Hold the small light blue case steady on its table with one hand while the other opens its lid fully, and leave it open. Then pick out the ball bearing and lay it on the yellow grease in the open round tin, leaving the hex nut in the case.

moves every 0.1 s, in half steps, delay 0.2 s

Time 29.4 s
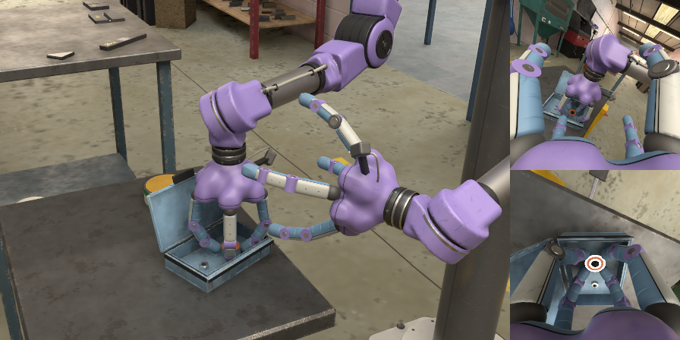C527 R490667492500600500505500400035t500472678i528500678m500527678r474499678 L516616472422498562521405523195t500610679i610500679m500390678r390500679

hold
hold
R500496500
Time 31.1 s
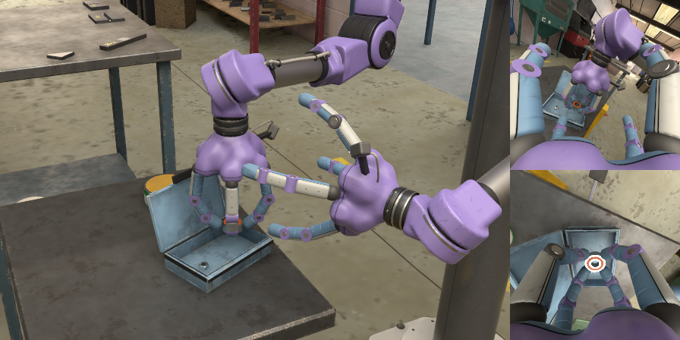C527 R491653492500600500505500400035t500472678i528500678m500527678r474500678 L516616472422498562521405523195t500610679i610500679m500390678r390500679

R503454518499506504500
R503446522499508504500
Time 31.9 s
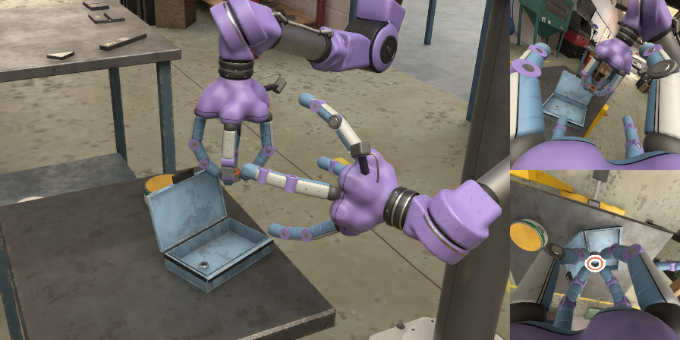C527 R488629505493600497492497400035t500472678i528500678m500527678r474500678 L516616472422498562521405523195t500610679i610500679m500390678r390500679

R439492577500516500500
R434512574501516498500i486499493m502489495r510500495
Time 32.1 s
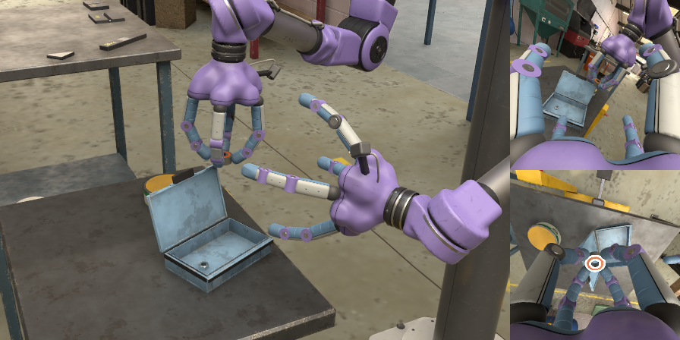C527 R482626513491600497486496401035t500472678i528500678m500527678r474500678 L516616472422498562521405523195t500610679i610500679m500390678r390500679

R433528571501518498500
R436544566501520496500
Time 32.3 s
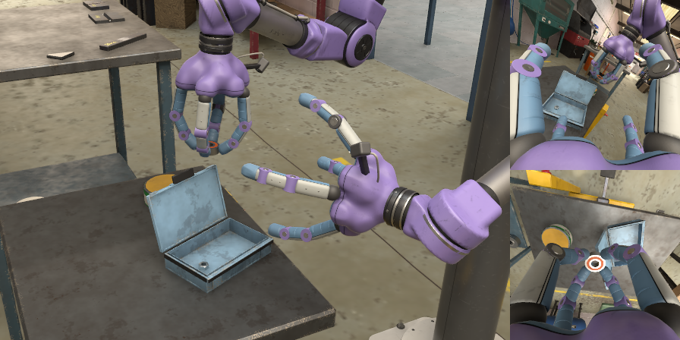C527 R476627521492600498480496402035t500472678i528500678m500527678r474500678 L516616472422498562521405523195t500610679i610500679m500390678r390500679

R439554561500520494500
R444560556500518494500
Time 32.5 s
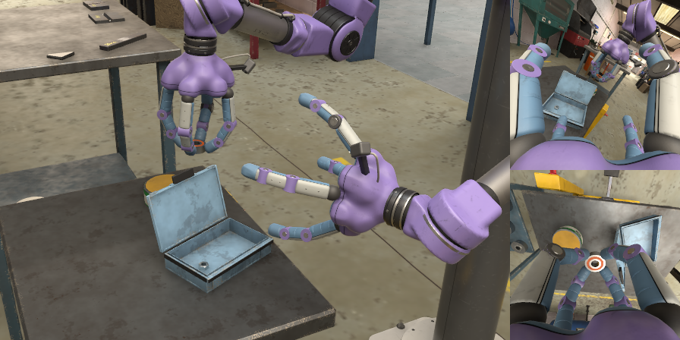C527 R469632528493600499473497404035t500472678i528500678m500527678r474500678 L516616472422498562521405523195t500610679i610500679m500390678r390500679

R449560550501518496500
R457558542501518496500
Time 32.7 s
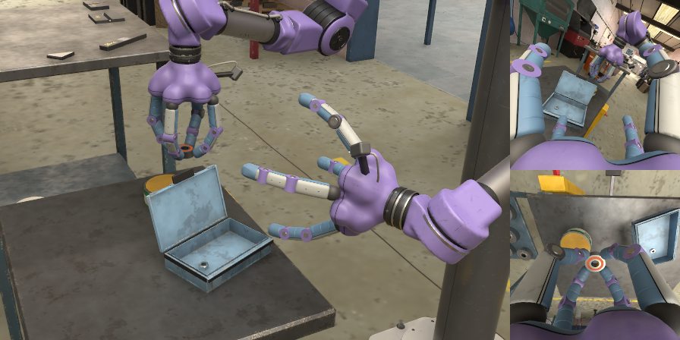C527 R464636532495600500468498405035t500472678i528500678m500527678r474500678 L516616472422498562521405523195t500610679i610500679m500390678r390500679

R464554536499516496500
R473552525500512498500
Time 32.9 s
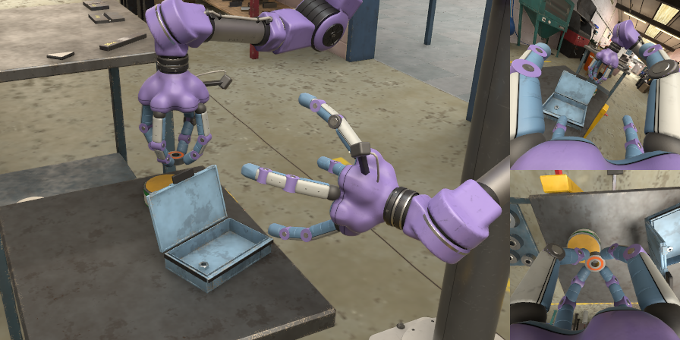C527 R459643537498600500462499408035t500472678i528500678m500527678r474500678 L516616472422498562521405523195t500610679i610500679m500390678r390500679

R484548517500508498500
R494542508500504500500
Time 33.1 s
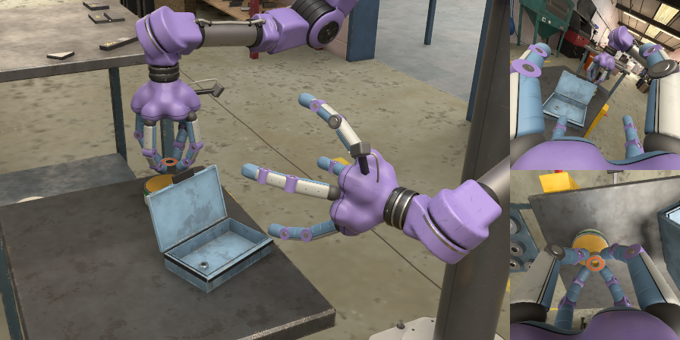C527 R455649541500600500457500410035t500472678i528500678m500527678r474500678 L516616472422498562521405523195t500610679i610500679m500390678r390500679

R499534502
R502524500
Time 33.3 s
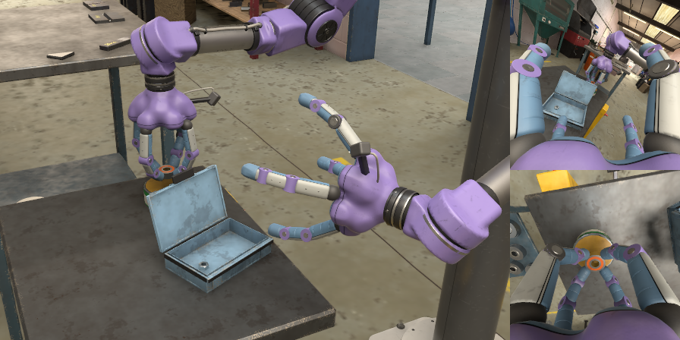C527 R454653542501600500454501411035t500472678i528500678m500527678r474500678 L516616472422498562521405523195t500610679i610500679m500390678r390500679

R500514498
R500508500
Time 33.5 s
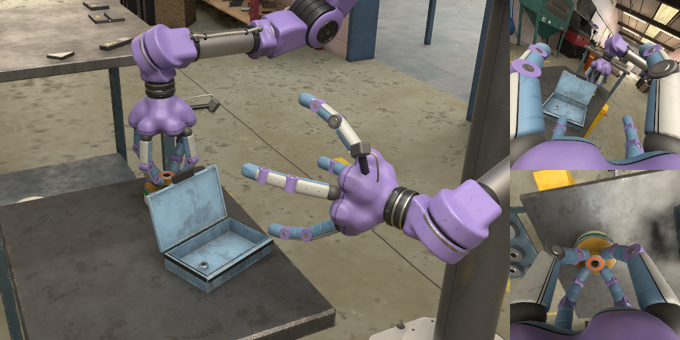C527 R454657543500600500454500411035t500472678i528500678m500527678r474500678 L516616472422498562521405523195t500610679i610500679m500390678r390500679

hold
hold
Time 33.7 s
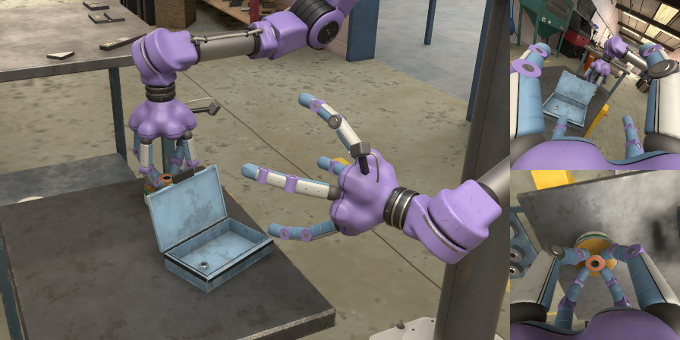C527 R454658543500600500454500411035t500472678i528500678m500527678r474500678 L516616472422498562521405523195t500610679i610500679m500390678r390500679

R500502500t500506498i489500495m501491496r508499497
Rt500502499i496500498m500497499r503500499
R500504500t500499500i501500500m500501500r499500500
